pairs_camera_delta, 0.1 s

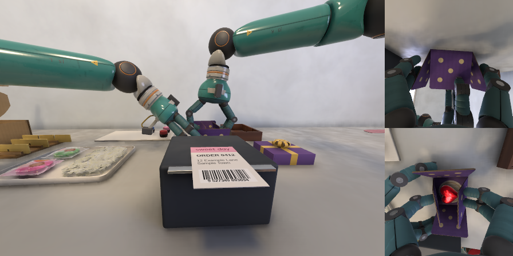R 45 13 378, -14 97 20, 99 12 10, 49, tips 0 -33 131, 12 33 131, -12 33 132. L 14 30 359, 73 65 21, -10 -20 97, 113, tips 0 69 146, 12 -61 147, -12 -61 147. Base. Camera 137, 0 -98 -21

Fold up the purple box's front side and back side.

R: position x=+0 y=+0 z=+0 grip=-1 thumb thumb_x=+0 thumb_y=+0 thumb_z=+0 index index_x=+0 index_y=+0 index_z=+1 middle middle_x=+0 middle_y=+0 middle_z=+0 | L: position x=-1 y=-2 z=-1 grip=-19 thumb thumb_x=+0 thumb_y=-10 thumb_z=+0 index index_x=+0 index_y=+11 index_z=+0 middle middle_x=+0 middle_y=+11 middle_z=+0 | base forward=+0 left=+0 turn_left=+0.0
